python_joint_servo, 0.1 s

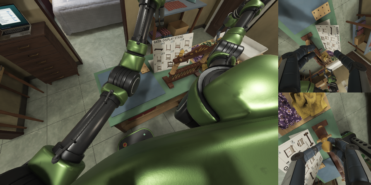R joints 63 76 40 22 -92 145, 442 -852 348, -12 8 -99, -92 37 14, 9, tips 0 -11 143, 12 16 146, -12 14 146. L joints -52 75 65 -10 -79 -160, 567 -385 522, 20 -36 -91, 80 -48 37, 48, tips 0 33 146, 12 -32 147, -12 -32 146. Torso joints 576. Base. Head -26 61. Camera 93 -33 763, 43 -21 -88, -43 -90 0
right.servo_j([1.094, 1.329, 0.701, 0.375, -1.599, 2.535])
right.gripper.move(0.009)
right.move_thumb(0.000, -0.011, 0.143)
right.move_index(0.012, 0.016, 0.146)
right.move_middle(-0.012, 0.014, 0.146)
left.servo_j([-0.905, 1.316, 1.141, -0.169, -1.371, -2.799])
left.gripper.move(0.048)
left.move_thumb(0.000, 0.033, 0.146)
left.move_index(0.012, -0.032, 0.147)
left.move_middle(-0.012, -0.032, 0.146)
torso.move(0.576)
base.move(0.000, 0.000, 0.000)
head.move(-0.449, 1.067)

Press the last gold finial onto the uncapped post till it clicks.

right.servo_j([1.097, 1.341, 0.692, 0.383, -1.607, 2.538])
right.gripper.move(0.000)
right.move_thumb(0.000, 0.017, 0.125)
right.move_index(0.012, -0.011, 0.133)
right.move_middle(-0.012, -0.012, 0.133)
left.servo_j([-0.905, 1.315, 1.145, -0.168, -1.373, -2.799])
left.move_thumb(0.000, 0.033, 0.145)
left.move_index(0.012, -0.033, 0.147)
head.move(-0.447, 1.067)
